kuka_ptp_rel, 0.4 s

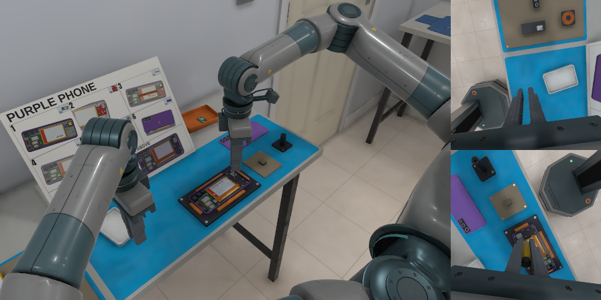R joints 107 10 -97 99 -74 84 36, 528 56 928, 0 0 -100, -79 61 -1, 14. L joints 101 64 -87 115 -80 100 -39, 513 372 939, 0 0 -100, 100 -2 0, 13. Torso joints 579. Base. Camera 83 537 1545, 53 -53 -66, -70 -71 0

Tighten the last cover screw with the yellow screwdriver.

R: PTP_REL {A1 3.87, A2 -0.81, A3 -4.83, A4 0.03, A5 3.22, A6 -4.69, A7 48.07}
R: GRIP(0.1)
